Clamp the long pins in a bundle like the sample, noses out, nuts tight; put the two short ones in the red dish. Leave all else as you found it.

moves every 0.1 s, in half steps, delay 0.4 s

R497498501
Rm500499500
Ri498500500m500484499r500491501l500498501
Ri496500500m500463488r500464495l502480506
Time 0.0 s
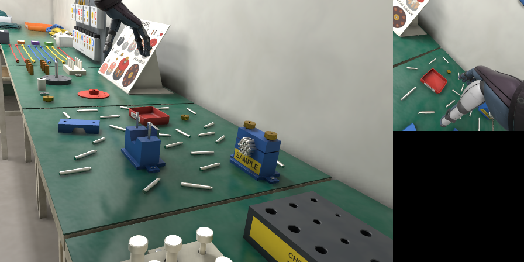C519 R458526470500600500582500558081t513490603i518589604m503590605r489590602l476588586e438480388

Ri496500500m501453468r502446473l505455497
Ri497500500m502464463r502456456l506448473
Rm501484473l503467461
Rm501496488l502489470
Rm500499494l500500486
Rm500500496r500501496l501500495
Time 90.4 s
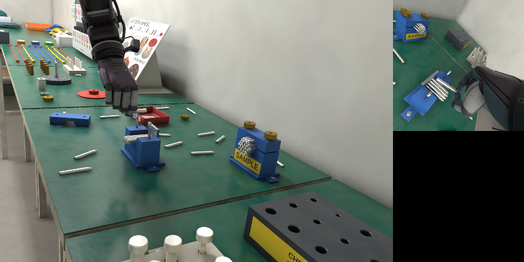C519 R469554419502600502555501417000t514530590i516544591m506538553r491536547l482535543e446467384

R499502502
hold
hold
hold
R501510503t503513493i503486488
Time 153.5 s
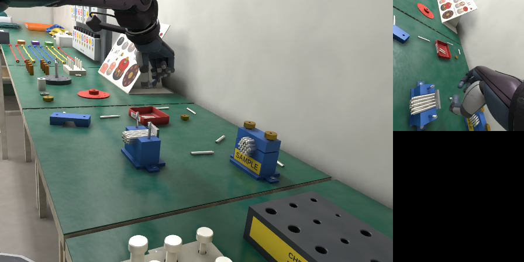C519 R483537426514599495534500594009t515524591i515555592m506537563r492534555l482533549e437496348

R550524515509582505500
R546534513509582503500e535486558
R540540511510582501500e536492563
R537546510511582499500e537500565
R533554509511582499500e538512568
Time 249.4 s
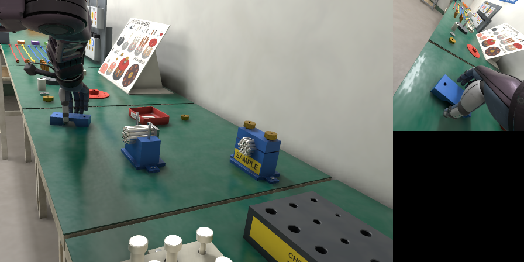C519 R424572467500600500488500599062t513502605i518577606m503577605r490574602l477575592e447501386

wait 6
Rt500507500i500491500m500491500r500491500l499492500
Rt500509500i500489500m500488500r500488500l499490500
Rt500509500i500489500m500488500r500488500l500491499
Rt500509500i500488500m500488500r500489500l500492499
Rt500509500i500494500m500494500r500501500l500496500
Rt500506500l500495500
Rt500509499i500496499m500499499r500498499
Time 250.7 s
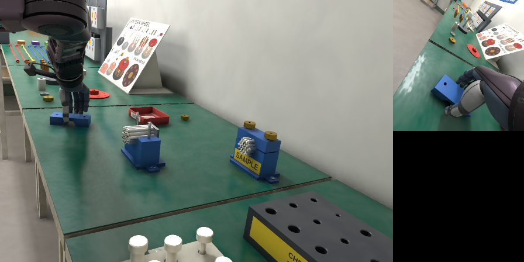C519 R424572467500600500488500599049t513507605i518569606m503569606r490567602l477567593e447501386

Rt501519496i499490497m500495498r500497499
Rt502527493i499485496m500492497r500496499l500499500
Rt502526493r500497499
R497494501t502528492i500482495m501489497l500496500
R498482499
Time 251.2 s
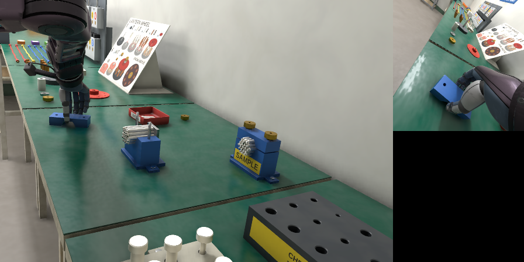C519 R424572467500600500488500599037t513512605i518562606m503561606r490563602l477559592e447501386

R503466491500498500500
R514454471500496500500t501528492
R529450444500492500500
R545460416500486500500
R554470396498480499500
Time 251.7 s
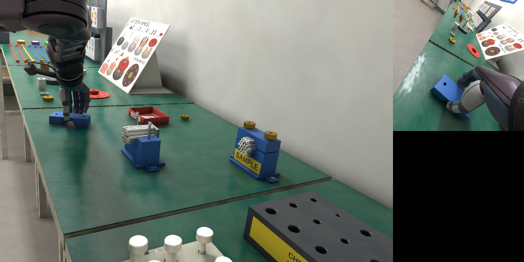C519 R424571467500600500488500599034t514514605i518561605m504561605r489561602l477555592e447500386

R559480387498474499500
R560482385498470499500
R562484384500468500500
R562484386500472500500
R557486393499476502500e468518426
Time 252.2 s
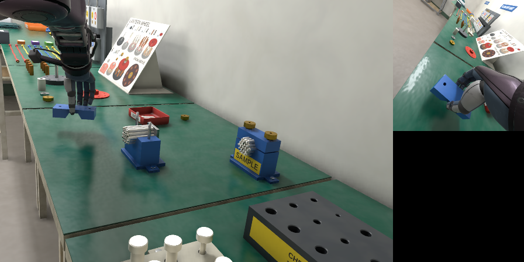C519 R433561452500600500479500598034t513514605i518561605m504561606r489561602l477554592e446496366

R551490403497480501500e474510447
R543494424498484499500
R533502446498490499500
R521508469
R511508487498498499500
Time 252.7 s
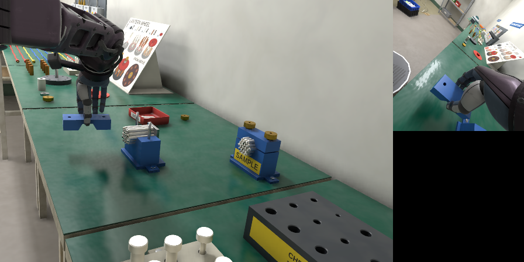C519 R449557423500600501457499590034t513514605i518561605m504561606r489561602l477554592e439504342

R504506495
Rt500528492
R500500500
hold
hold
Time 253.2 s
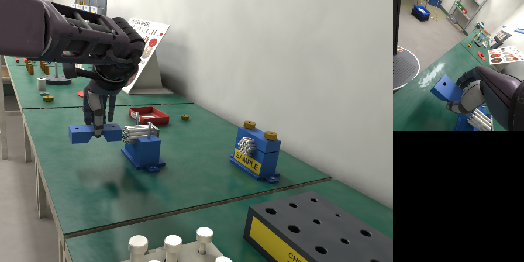C519 R456558411500600500450499586034t513514605i518561605m504561606r489561602l477554592e437506336

hold
hold
R504500506500496500500
R509502511500494500500
R512500515
R509498510
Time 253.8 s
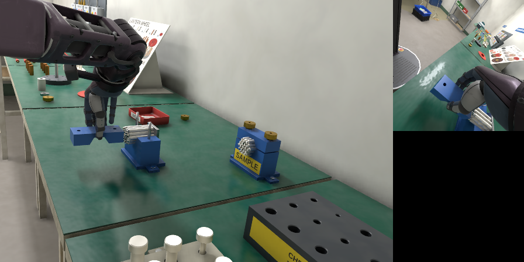C519 R457558411500600500450500586034t513514605i518561605m504560606r489561602l477554592e437506336

R504498506
R501498503
R494498498
R487500494
R487508496
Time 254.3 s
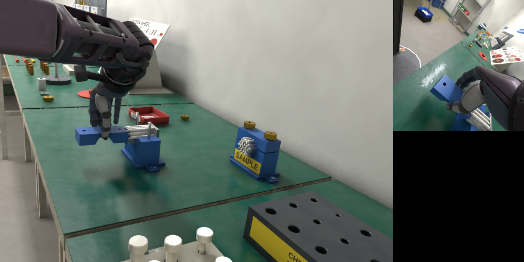C519 R459559412500600500447500585034t513514605i518560605m504560606r489561602l477554592e439506339

R494516498
R504514506
R512504508
R510498508
R501496503
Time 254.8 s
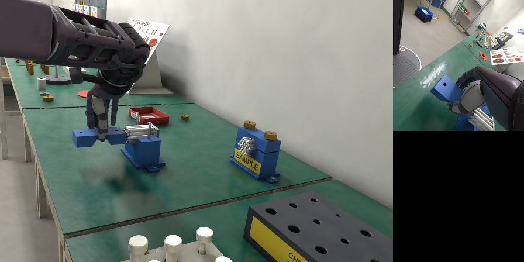C519 R457560412500600500447500585034t513514605i518560605m504560606r489561602l477554592e438507338

R494496498
R489496496
R485486493
R485478493
R489480496
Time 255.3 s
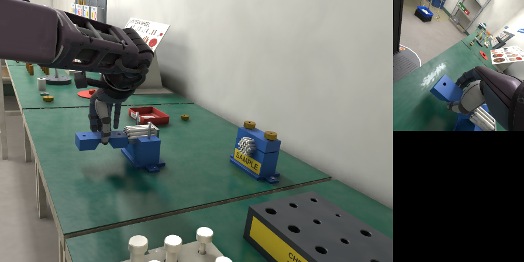C519 R459562412500600500447500585034t513514605i518560605m504561606r489561602l477554592e439507340

hold
hold
hold
hold
R497482501
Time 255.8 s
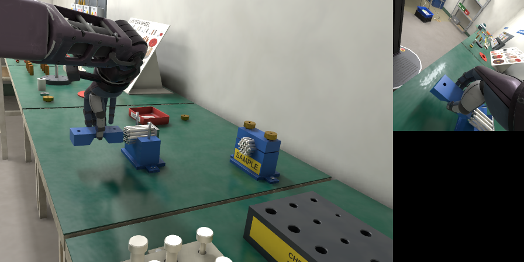C519 R457559411500600500447500585034t513514605i518560605m504561606r489561602l477554592e437507337

R496466501500502500500e497488497
R494450504500520500500e490484486
R499446508500542500500e484486478
R513454517500564500500e484490478
R528470522500578500500e488488485
R538482525500586500500
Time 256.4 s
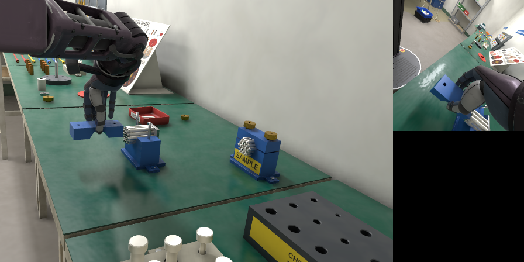C519 R456555411500600500449500586034t513514605i518560605m504561606r489561602l477554592e437506337

R540486524500588500500
R539488523501588498500
R539490523501588498500
R540492524501586498500
R540492524500582500500e520474541
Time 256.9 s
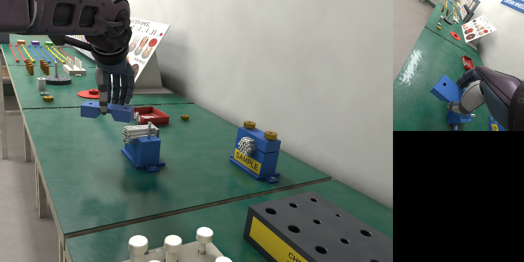C519 R462546415500600500507500600034t513514605i518560605m504561606r489561602l477554592e434503333

R539494522500570500500e520470547
R535496520501558498500
R527500515499538497500
R516504510498520499500t502528492m499489497r501498500
R507504504500508500500
